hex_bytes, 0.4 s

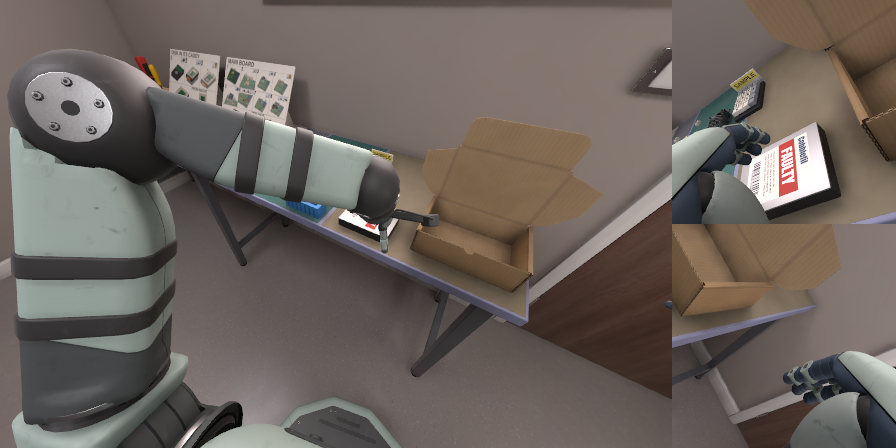R 496 321 102, 0 100 0, 28 0 96, 81, tips 13 -10 103, 18 89 104, 3 90 105, -11 90 102. L 110 367 351, 17 99 2, -15 5 -99, 81, tips 13 28 92, 18 -107 93, 3 -107 94, -11 -107 91. Base. Head 16 45. Camera 1261, 0 71 70, 100 0 0

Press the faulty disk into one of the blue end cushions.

80080080080080080000080080080080080080080080080080080080067B3CF84371465AC3A0007F97F8807800812808800800800800800800800800800800800
